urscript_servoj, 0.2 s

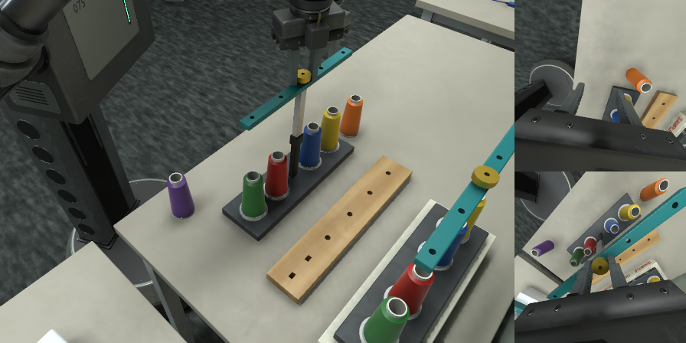R joints 130 -2 -122 73 -71 48 36, 562 -51 297, -1 0 -100, 81 59 -1, 29. L joints 123 21 -127 95 -63 28 45, 560 210 181, 0 0 -100, 90 -44 0, 56. Torso joints 631. Base. Camera 657 -658 715, -19 64 -75, 96 28 0
servoj([2.2727, -0.0397, -2.1280, 1.2821, -1.2342, 0.8386, 0.6278]) # right
rq_move(189) # right
servoj([2.1392, 0.3580, -2.2152, 1.6552, -1.1035, 0.4950, 0.7827]) # left
rq_move(124) # left
set_torso([0.631])
set_base([0.000, 0.000, 0.0000])

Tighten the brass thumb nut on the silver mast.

servoj([2.2663, -0.0345, -2.1121, 1.2746, -1.2558, 0.8302, 1.1369]) # right
rq_move(218) # right
servoj([2.1401, 0.3573, -2.2149, 1.6549, -1.1041, 0.4959, 0.7829]) # left
set_base([0.000, 0.000, -0.0002])
